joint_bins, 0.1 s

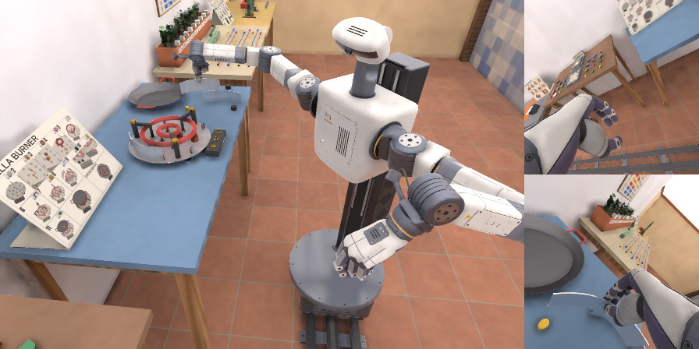R joints 68 98 -64 67 48 -89 80, 272 -867 144, -5 -11 -99, -38 -92 12, 0, tips 15 40 124, 24 51 125, 6 52 124, -10 42 56, -22 42 51. L joints 78 96 -52 117 102 -75 4, 420 410 223, 0 -1 -100, -94 34 0, 25, tips 15 -27 124, 24 -67 126, 7 -67 126, -10 -40 66, -21 -40 60. Torso joints 575. Base. Camera 802 681 819, -39 -68 -63, -86 50 -1

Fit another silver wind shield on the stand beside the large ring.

128 120 132 129 124 124 129 2 128 128 128 128 128 128 128 128 128 128 128 128 128 128 128 128 128 128 128 128 128 128 66 128 128 128 128 128 128 128 128 128 128 128 128 128 128 128 128 128 128 128
